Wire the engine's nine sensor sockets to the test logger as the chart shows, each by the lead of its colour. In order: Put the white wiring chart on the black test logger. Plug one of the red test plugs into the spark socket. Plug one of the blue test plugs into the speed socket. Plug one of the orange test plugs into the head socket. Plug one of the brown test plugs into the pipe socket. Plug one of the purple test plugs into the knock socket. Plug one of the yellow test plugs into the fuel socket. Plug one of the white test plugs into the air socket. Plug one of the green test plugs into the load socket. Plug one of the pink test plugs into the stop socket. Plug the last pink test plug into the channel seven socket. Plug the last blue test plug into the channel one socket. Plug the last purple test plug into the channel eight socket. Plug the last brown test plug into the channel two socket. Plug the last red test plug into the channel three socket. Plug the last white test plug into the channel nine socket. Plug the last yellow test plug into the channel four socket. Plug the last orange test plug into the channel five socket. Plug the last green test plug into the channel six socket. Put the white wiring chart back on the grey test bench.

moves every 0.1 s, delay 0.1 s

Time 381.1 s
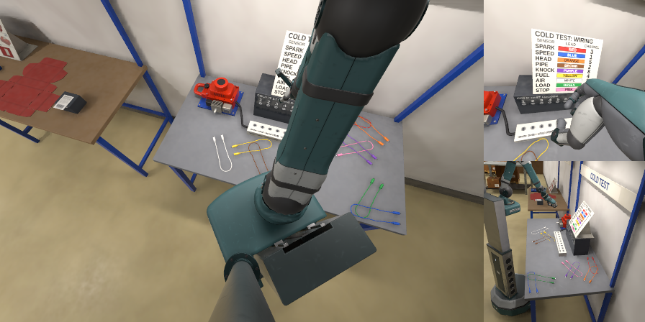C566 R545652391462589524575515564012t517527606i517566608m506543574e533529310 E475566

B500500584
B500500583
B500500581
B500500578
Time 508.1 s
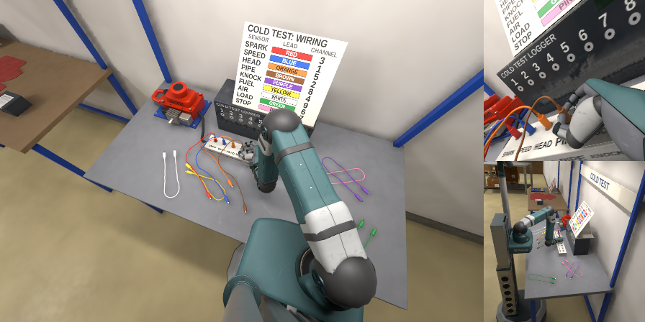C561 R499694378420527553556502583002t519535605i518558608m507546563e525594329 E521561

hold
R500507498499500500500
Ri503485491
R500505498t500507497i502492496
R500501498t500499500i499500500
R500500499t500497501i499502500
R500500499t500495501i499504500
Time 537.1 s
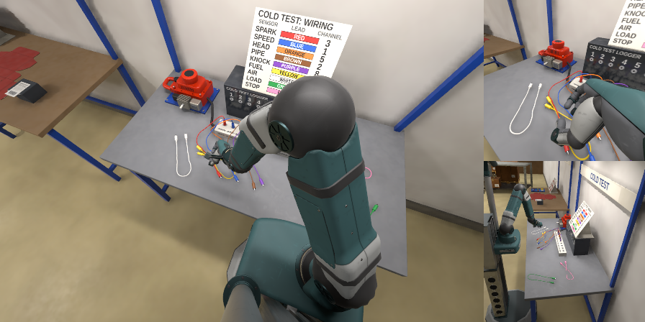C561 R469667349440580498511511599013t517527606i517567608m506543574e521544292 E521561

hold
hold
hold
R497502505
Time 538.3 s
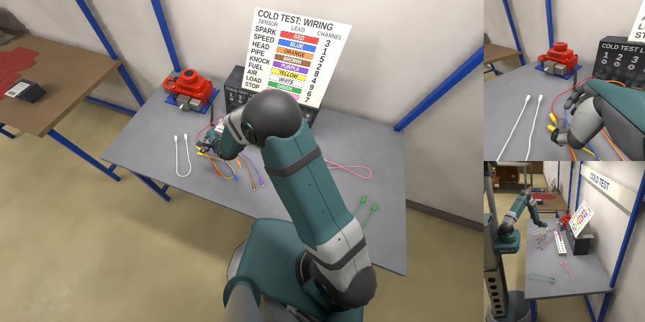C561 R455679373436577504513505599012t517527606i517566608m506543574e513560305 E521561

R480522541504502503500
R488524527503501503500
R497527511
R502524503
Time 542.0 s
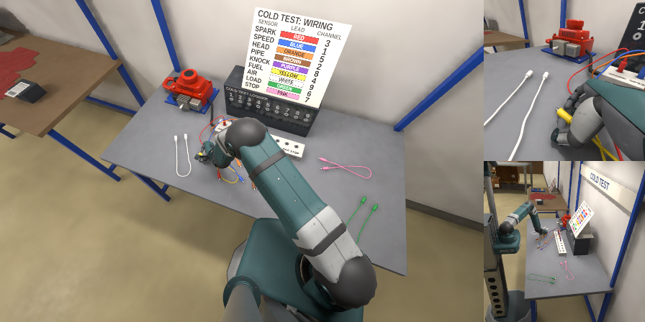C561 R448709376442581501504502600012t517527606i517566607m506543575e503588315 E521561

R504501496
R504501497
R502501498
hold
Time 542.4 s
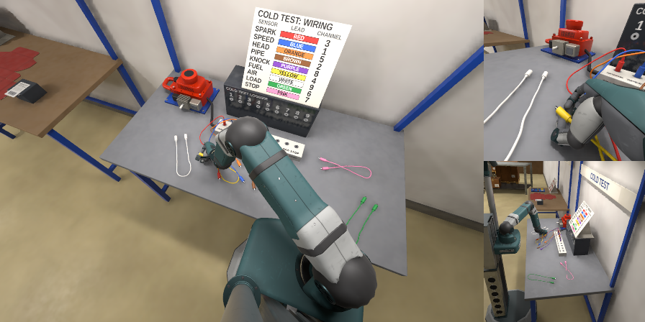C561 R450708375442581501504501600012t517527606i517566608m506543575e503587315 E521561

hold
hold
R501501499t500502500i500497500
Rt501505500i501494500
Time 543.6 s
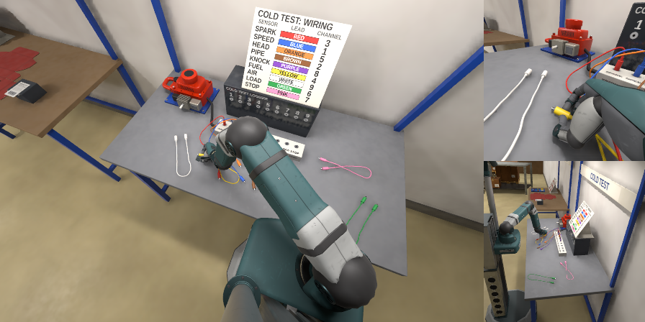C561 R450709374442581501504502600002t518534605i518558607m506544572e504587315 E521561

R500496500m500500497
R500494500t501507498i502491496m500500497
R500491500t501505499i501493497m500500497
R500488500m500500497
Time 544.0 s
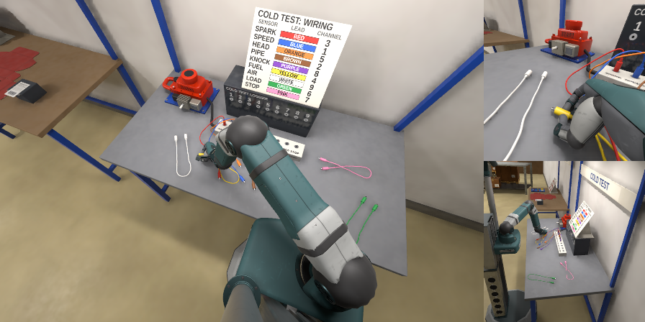C561 R450707374442581501504502600001t517535605i518558608m506544568e504586315 E521561

R500486500t501505498i501492496m500500497
R500487500m500500497
R500491500
hold
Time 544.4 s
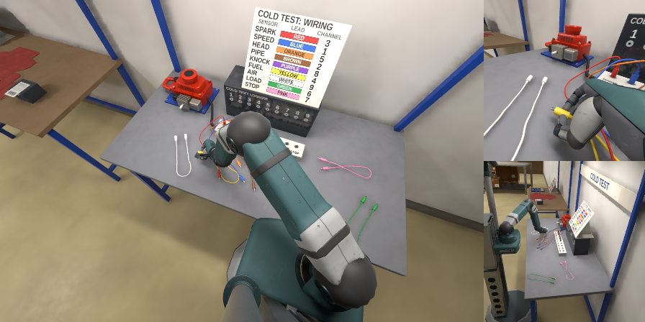C561 R450702374442581501504502600001t517534606i518558608m506544565e505581314 E521561

Rm500501499
hold
R499498501
R494491503
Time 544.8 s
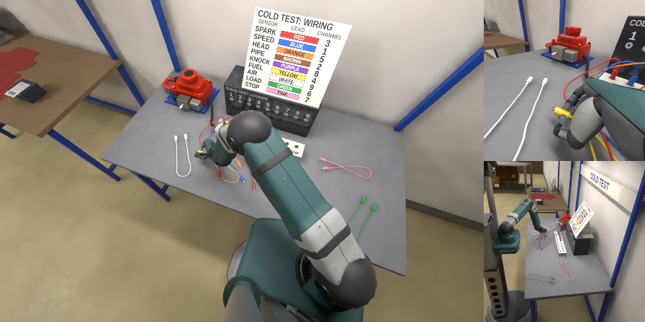C561 R450701374442581501504502600002t518534606i518558608m506545563e505581314 E521561

R487482505500498499500
R483469507502492493500
R483459508504486486500
R485455508505481481500i502492495
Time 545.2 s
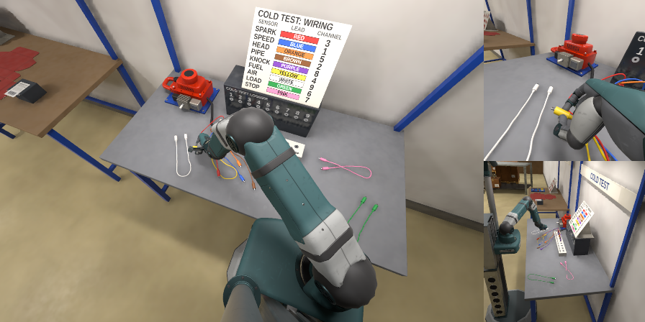C561 R445692377448585498496500600002t518534606i518558608m506545563e505576311 E521561

R488456507506478479500t501506497
R489457506506476478500t501508496i502490494
R490457506506475479500t501507497i501491495
R491457505505475480500i501490494
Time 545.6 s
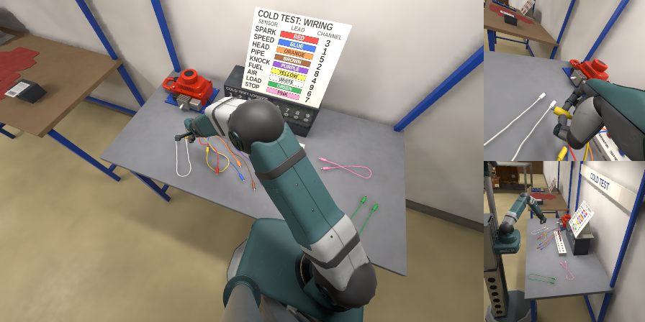C561 R441673380478597494463497593002t518534605i519557608m506545563e507566306 E521561

R493458504505475481500i502491495
R495456503505475482500t502506497i502492495
R497455502505474483500t501505498i501493496
R499453501506473483500t501507497i501491495
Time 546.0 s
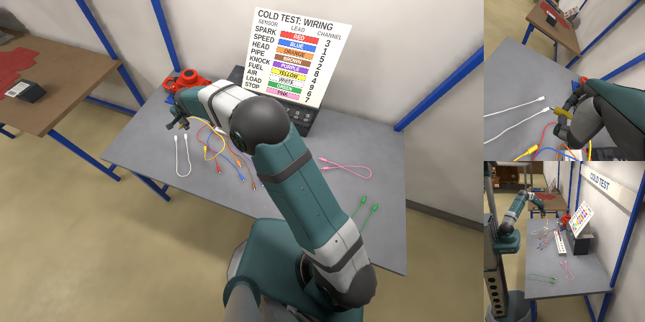C561 R439655382507600499432505573002t518534606i519557608m506545563e508561303 E521561

R501453501506473484500t501509496i502490494
R504451501506472484500t501507497i502492495
R506449500505471484500t501509496i502490494
R507447499505471484500t501510495i502489493
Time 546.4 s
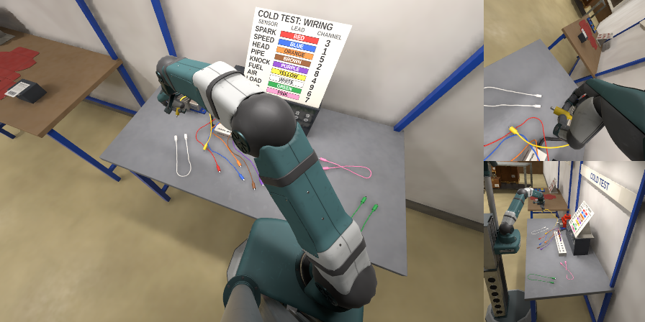C561 R441634383528595516411519541002t518534606i519557608m506545563e509557300 E521561

R509447498505471485500t502512494i503487492
R511445498505470486500t502514493i503486491
R513444498505470486500t502514492i503485490
R513446498505471487500t502516492i503484490
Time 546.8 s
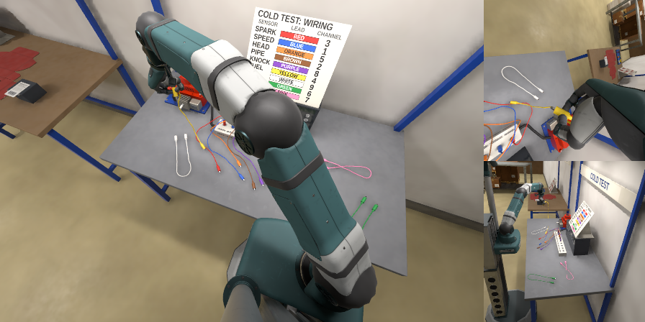C561 R445610383536585538407538503001t518534606i518557607m506545563e510554298 E521561

R513451499504474489500
R513456499504477490500
R512461500503479491500
R510467500502482493500
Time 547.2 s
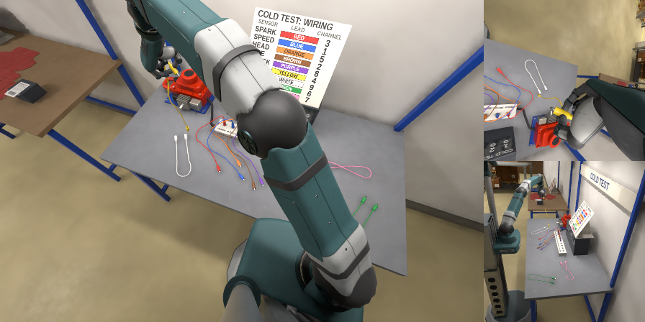C561 R450589382531577556420553472001t518534606i520557608m506545563e511553297 E521561

R509472500502485494500
R508479501501489495500
R506483501501492496500t503515492i502485490
R504491501501495498500t503516491i502483489
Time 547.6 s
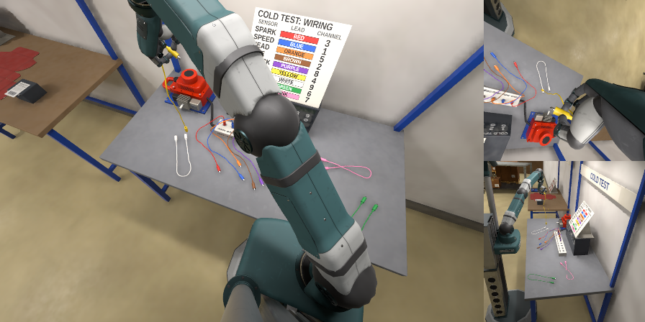C561 R453579382525573564431560459001t518535606i520557608m506545563e510556300 E521561

Rt503515492i502485490
Rt502510495i502489493m500501499
R501500500500501500500t502507497i501492495
hold
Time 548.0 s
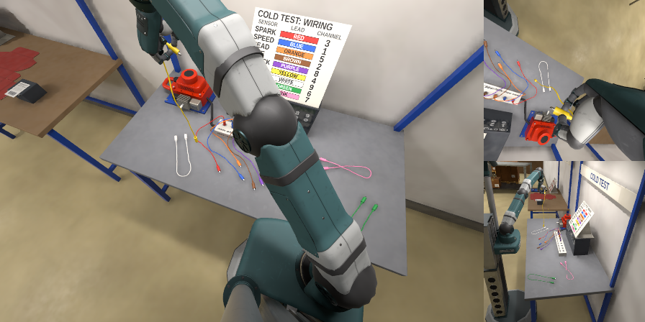C561 R454576382523572565434561456002t518534606i521557608m506545562e509557300 E521561

hold
hold
hold
hold
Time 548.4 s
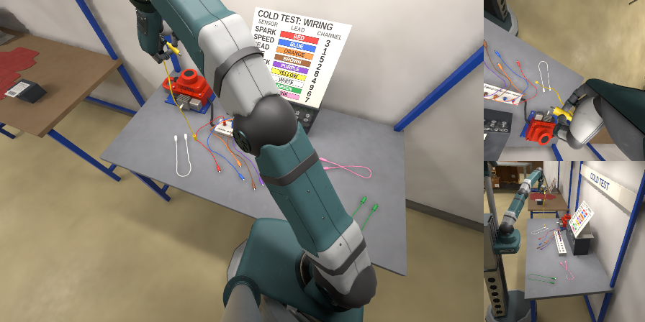C561 R454577382524572565434561457002t518534606i519557608m506546562e509558300 E521561

hold
hold
hold
hold
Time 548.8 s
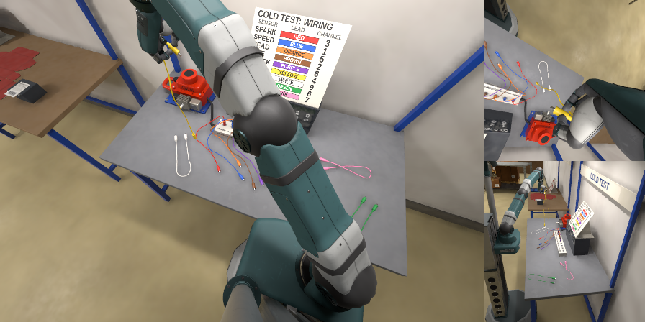C561 R454577382524572565434561457002t518534606i519557608m506546562e509558300 E521561

hold
hold
hold
hold
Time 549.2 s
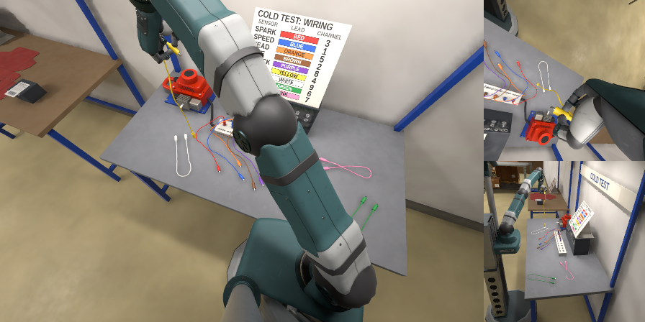C561 R454577382524572565434561457002t518534606i519557608m506546562e509558300 E521561

hold
hold
hold
hold
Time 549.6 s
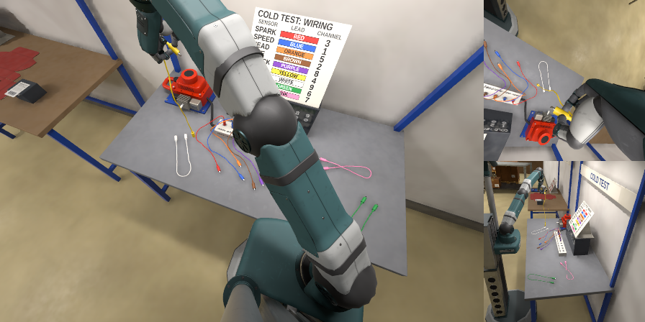C561 R454577382524572565434561457002t519534606i519557608m506546562e509557300 E521561

hold
hold
hold
hold
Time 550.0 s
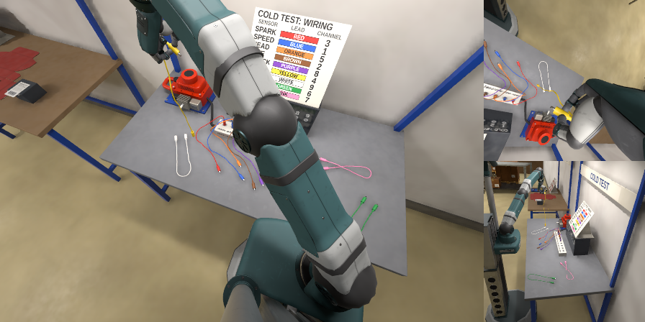C561 R454577382524572565434561457002t519534606i519557608m506546562e509557300 E521561

hold
hold
hold
hold
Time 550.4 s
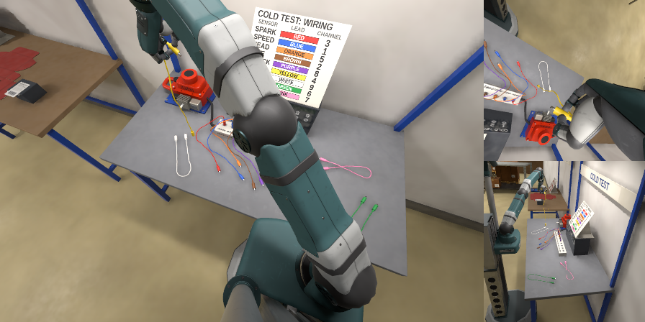C561 R454577382524572565434561457002t519534606i519557608m506546562e509557300 E521561

hold
hold
hold
hold
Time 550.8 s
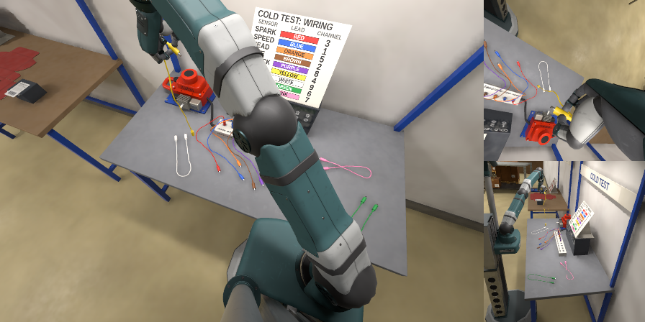C561 R454577382524572565434561457002t519534606i519557608m506546562e509557300 E521561

hold
hold
hold
hold
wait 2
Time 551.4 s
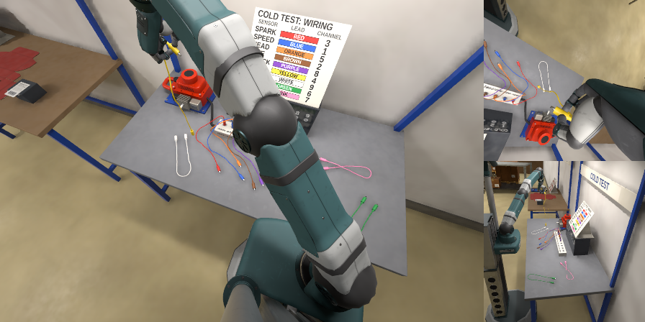C561 R454577382524572565434561457002t519534606i519557608m506546562e509557300 E521561

hold
hold
hold
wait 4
R504500498500499499500
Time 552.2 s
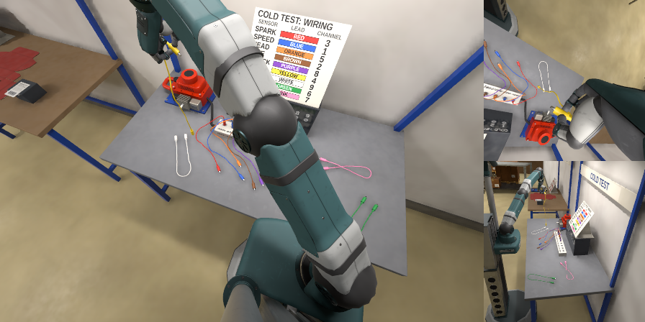C561 R454577382524572565434561457002t519534606i519557608m506546562e509557300 E521561

R508500495500498499500
R514501491499497498500
R518501488499495497500t501508496i502491495m500499501
R522502485499494496500t501510495i502490494
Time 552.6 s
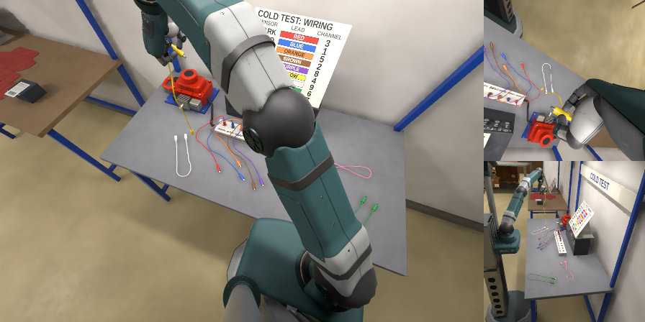C561 R458577380523572566437562454002t519534606i519557608m506546562e513551297 E521561

R526503482498493495500t501512494i502488493
R532503479498492494500t501514493i502487491
R536504477497491494500t501515492i502485490
R541504474496490493500t502517491i502484489
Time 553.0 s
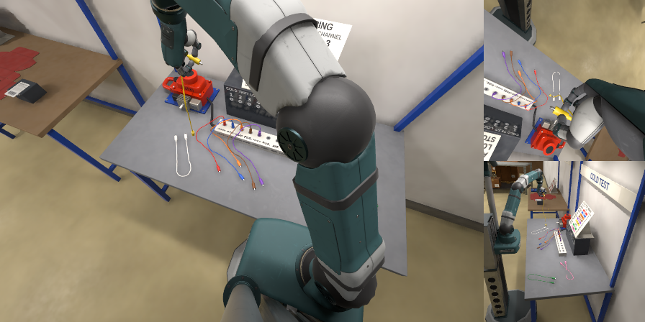C561 R470579372521572567447565446002t518534606i520557608m506545563e523540287 E521561

R545505471496489493500
R550505468495489493500i503484489
R554505466494488493500
R556505465493488493500
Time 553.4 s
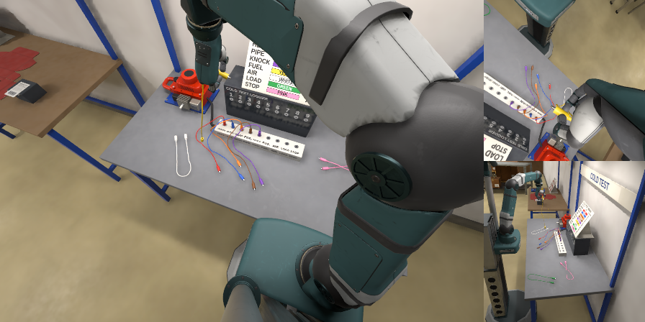C561 R490581359517574566464566435001t519535606i518557608m506545563e535531273 E521561

R556506465492489493500
R556506466492491494500
R556505467491492495500
R552504469492493496500
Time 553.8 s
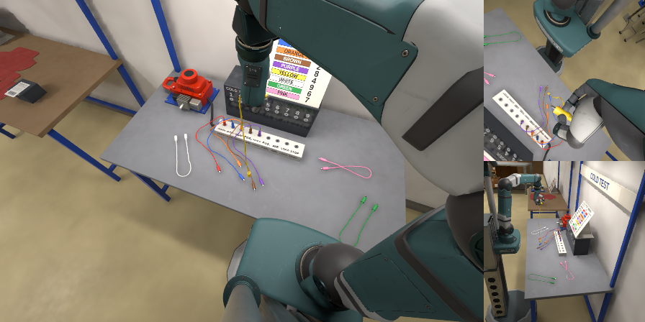C561 R511584346513578562479563425001t519535606i518557608m506545563e547526257 E521561

R548505471492494497500
R542504474492496498500
R537503477493498499500
R532503480494499499500
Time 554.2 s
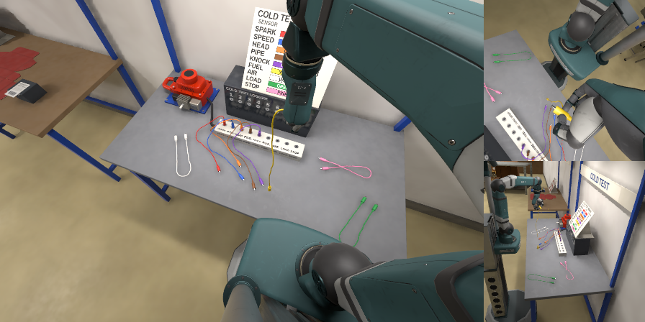C561 R534586332511584553490554417001t519535606i518557608m506545563e553526245 E521561

R527502482494500500500
R522501485495501500500
R517501489496501500500
R512501492497501500500
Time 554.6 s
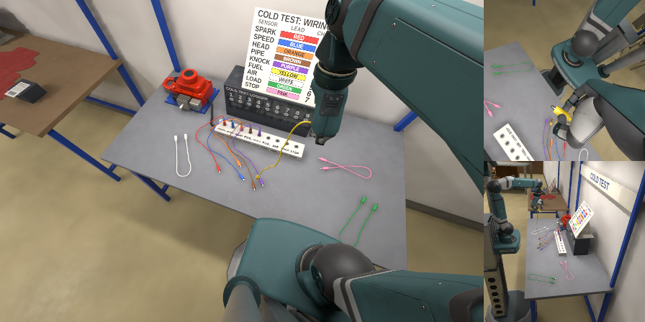C561 R545588325510588547490548413001t519535606i518557608m506545563e553526238 E521561

R508501494498501500500t501514492i503485490
R504500496t500510495i502489493m500501499
Rt500507497i501492495
Ri502492495
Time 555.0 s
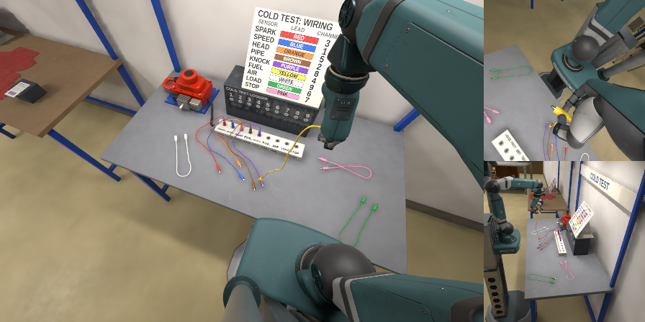C561 R549588322510589545489546412002t519534606i518557608m506545562e553526236 E521561

hold
hold
hold
hold
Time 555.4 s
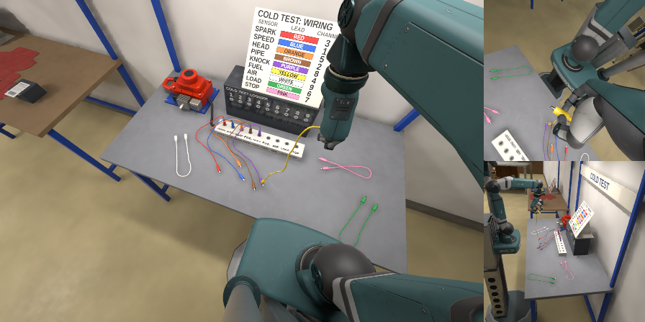C561 R549588322511589545489546412002t518534606i519557608m506546562e553526236 E521561

hold
hold
hold
R501510500
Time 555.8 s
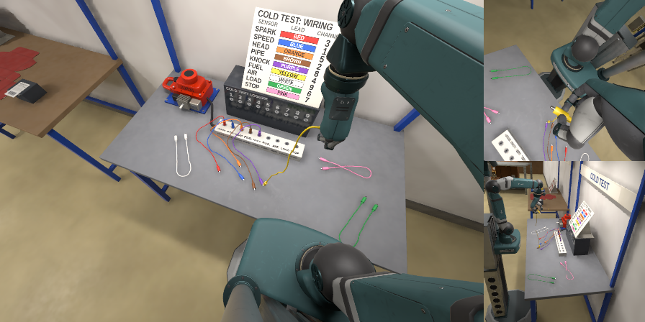C561 R549588322511589545489546412002t518534606i519557608m506546562e553526236 E521561

R500521501
R497532506502501500500
R494539513504502500500t501509496i502490494m500499501
R489543524507504500500t501508496i501491494
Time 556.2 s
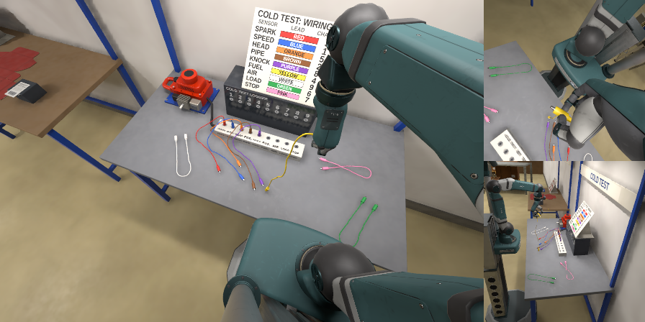C561 R548596323511588546489547412002t518534606i519557608m506546562e553526237 E521561

R484543533510505501500t501510495i501489493
R482540537513508501500t501512494i500488492
R483537537515511503500t501513493i502486492
R484535535517514504500t501515492i501485490
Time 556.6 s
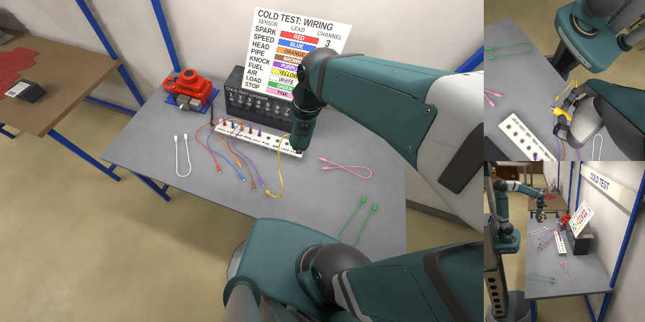C561 R541616339516580558479560423002t518534607i522557608m506545563e552525248 E521561

R484534534518516506500t503517490i500483488
R485534533519517508500
R486534531519518510500i503484489
R486532529519518512500
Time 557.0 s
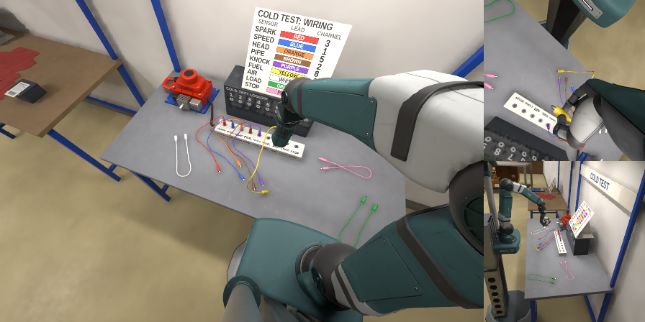C561 R536631354525565571457574447001t519534606i518556608m506545563e549526260 E521561

R486530527519518513500
R487530526518518515500
R489529526518517516500
R490528527517516517500
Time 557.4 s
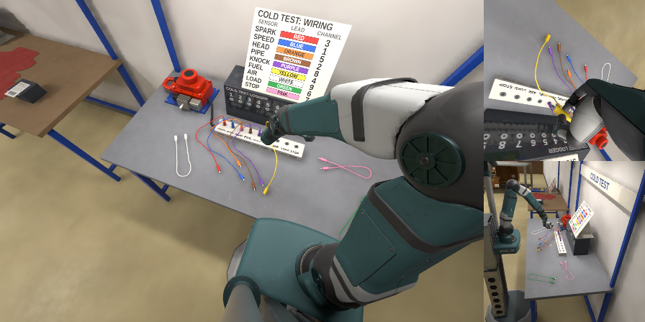C561 R532643366534552578433572482001t519534606i518556608m506545563e546529272 E521561

R492527527516516518500
R494525527516515518500
R497523526516514518500
R500522525515513519500
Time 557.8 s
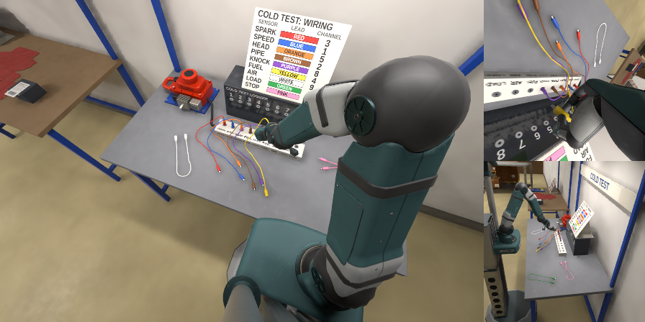C561 R530654378541543580417553514001t519534606i519556608m506545563e542536289 E521561

R502520525515513519500
R505519527515512520500
R508521527515512520500
R509529525514510519500
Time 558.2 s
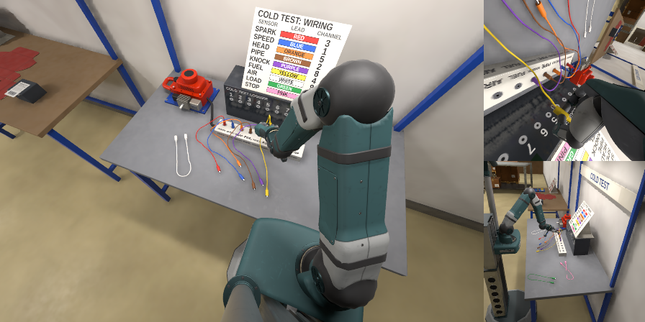C561 R532663389545538581411522539001t519534606i519556608m506545563e540548305 E521561

R508537521512508516500
R504542512507504509500
R501541504503501503500
R500533500
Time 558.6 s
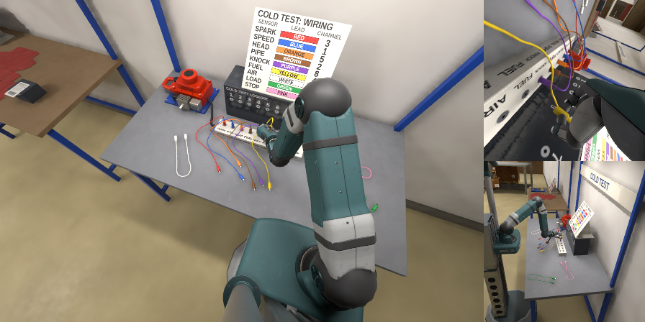C561 R534679396546536581413500549001t519534606i519556608m506545563e539567321 E521561

R499524500t501513493i503488492m500501499
R499513500t500511494i502489493
Rt500507497i502492496
R500500499
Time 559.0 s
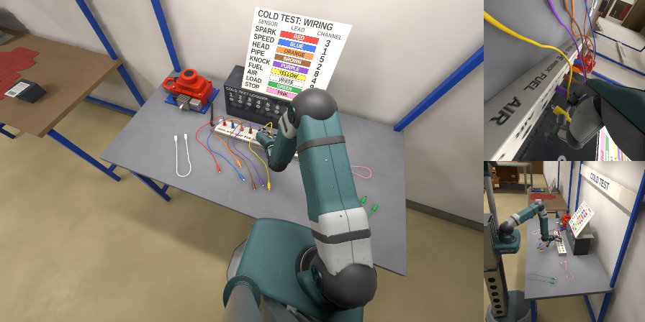C561 R534687396546536581413500549002t519534606i519556608m506546562e539578326 E521561

hold
Rt500508496
hold
R500501501
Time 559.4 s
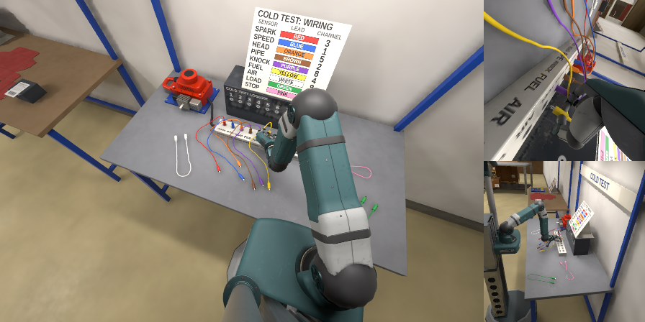C561 R534687396546536581413500549002t519534607i520556608m506546562e539578326 E521561

R501503503499501501500
R502506504
R502506503499501501500
R501506502t500510495i501490495m500499501
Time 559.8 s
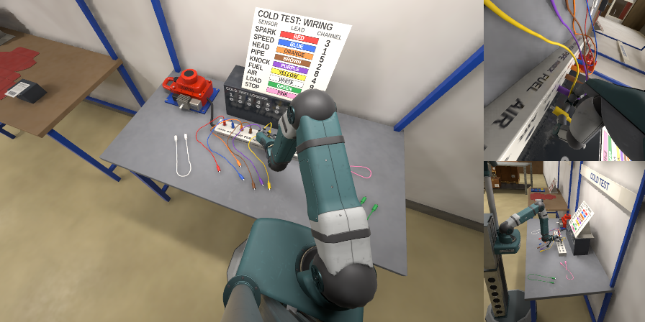C561 R535689397546537581413499550002t518534607i520556608m506546562e539579327 E521561

R501507502t500512494i501489493
R502507501t501514493i502487492
Rt501516492i503486491
Rt501517491i503484490
